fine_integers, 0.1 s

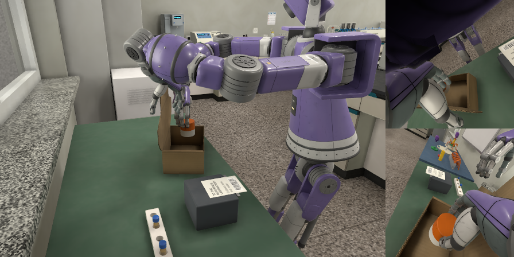R 443 -8 1058, -9 4 -100, 8 100 3, 49, tips 15 16 124, 21 81 125, 4 79 125, -12 74 122. L 502 155 1163, 21 -9 -97, 83 54 13, 74, tips 15 -2 125, 21 -91 125, 4 -92 125, -12 -92 122. Base. Camera 393 996 1455, 3 -92 -39, -100 -2 -1
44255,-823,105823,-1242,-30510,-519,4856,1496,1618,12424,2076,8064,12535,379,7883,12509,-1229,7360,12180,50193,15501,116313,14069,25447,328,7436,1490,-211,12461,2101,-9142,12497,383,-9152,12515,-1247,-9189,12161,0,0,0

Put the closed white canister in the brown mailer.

44263,-828,105879,-1246,-30519,-527,3339,1685,4722,11626,2075,6027,12235,437,6754,12248,-1230,7386,12177,51775,15497,115754,17979,21694,454,7424,1552,-143,12490,2105,-9137,12497,417,-9153,12527,-1243,-9182,12155,-9,8,1
